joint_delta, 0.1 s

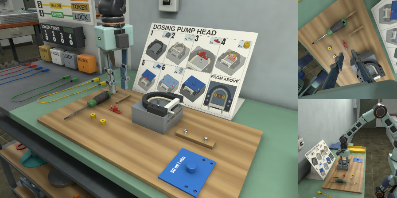R joints -18 35 -12 101 10 44 106, 528 70 919, 1 0 -100, 96 -28 1, 32. Torso joints 377. Base. Camera 65 -375 1191, 73 51 -45, 57 -82 0

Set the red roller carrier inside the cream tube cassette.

R514521539505476469442501 B500500500
